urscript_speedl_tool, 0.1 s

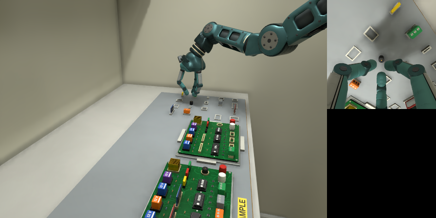R 115 321 958, 0 100 0, 100 0 -1, 16, tips 0 -19 152, 13 8 151, -13 8 151. Base. Camera 388, 0 38 92, 100 0 0

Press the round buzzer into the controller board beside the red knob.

speedl(in_tool([-0.002, 0.000, 0.066, 0.00, 0.00, 0.00]), a=5)
rq_move(213)
set_thumb([0.000, 0.000, 0.000])
set_index([0.000, 0.000, 0.000])
set_middle([0.000, 0.000, 0.000])
set_base([0.000, 0.000, 0.00])
